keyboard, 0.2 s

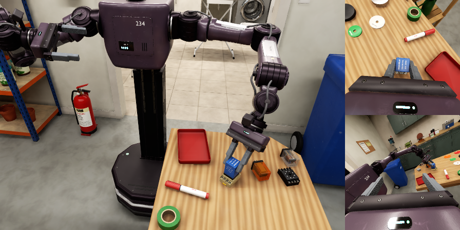R -289 249 733, 99 12 7, 2 37 -93, 110. L 186 540 504, -40 82 -40, -70 0 71, 34. Camera 607, 0 58 82, 100 0 0

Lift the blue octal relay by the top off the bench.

R> d13 f11 s10 k1 e2 j2 x8 L> r26 x34
